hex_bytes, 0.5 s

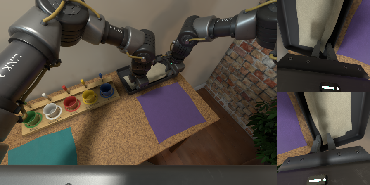R 166 558 512, -9 98 19, -43 -21 88, 22. L -8 561 426, -9 98 19, 43 21 -88, 22. Base. Head 0 56. Camera 1438, 0 83 56, 100 0 0

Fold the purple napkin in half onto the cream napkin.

8018256598127F87FFC1B8007DB6547D47FB802C37800800800800800
